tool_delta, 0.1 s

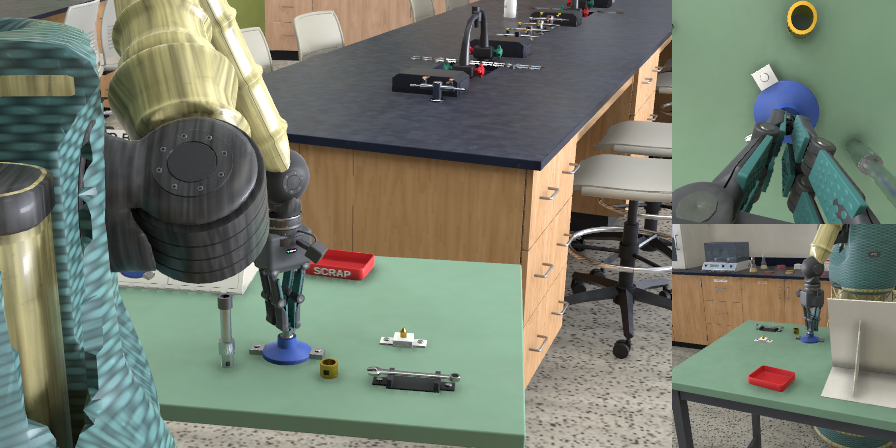R -84 651 1462, 0 100 0, -83 0 -56, 9. Camera 1575, 0 32 95, 100 0 0

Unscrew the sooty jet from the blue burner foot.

R501505499500500450497
